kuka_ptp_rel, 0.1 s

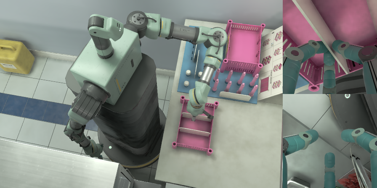R joints -26 11 -8 38 -141 18 118, -71 -290 479, -3 7 -100, 89 46 0, 40, tips 0 -28 147, 24 14 147, -24 14 147. L joints 77 26 -104 110 -135 90 -14, 417 82 929, 1 -1 -100, 27 -96 2, 6, tips 0 13 147, 9 -6 147, -8 -6 147. Torso joints 502. Base. Camera 525 -447 2428, -25 31 -92, 88 47 -8

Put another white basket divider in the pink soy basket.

R: PTP_REL {A1 -0.01, A2 -0.01, A3 0.03, A4 0.03, A5 -0.08, A6 0.02, A7 0.04}
R: GRIP(40.1)
L: PTP_REL {A1 1.34, A2 1.15, A3 1.01, A4 0.26, A5 1.28, A6 1.09, A7 0.63}
L: GRIP(27.0)
L: SET_thumb({thumb_x 0.0, thumb_y 7.8, thumb_z -1.1})
L: SET_index({index_x 7.7, index_y -4.4, index_z -0.2})
L: SET_middle({middle_x -7.7, middle_y -4.5, middle_z -1.1})
